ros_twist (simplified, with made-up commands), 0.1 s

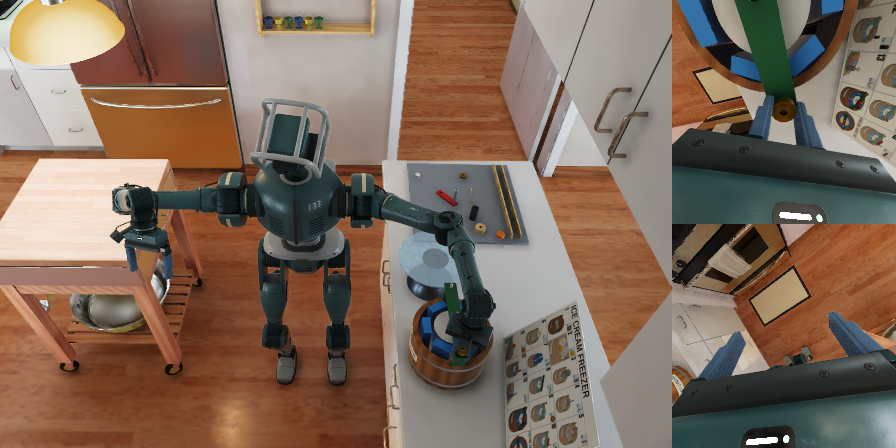R 390 -381 372, 42 0 -91, -32 -94 -15, 110. L 540 484 233, 0 0 -100, 44 90 0, 27. Base. Camera 1266 153 1507, -68 -1 -73, -2 100 0

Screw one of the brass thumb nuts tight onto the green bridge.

right_twist: {linear: {x: 0.000, y: 0.000, z: 0.000}, angular: {x: 0.00, y: 0.00, z: 0.00}}
right_gripper: {position: 0.110}
left_twist: {linear: {x: 0.009, y: 0.006, z: 0.000}, angular: {x: 0.07, y: 0.03, z: -1.75}}
left_gripper: {position: 0.021}
cmd_vel: {linear: {x: 0.000, y: 0.000}, angular: {z: 0.00}}
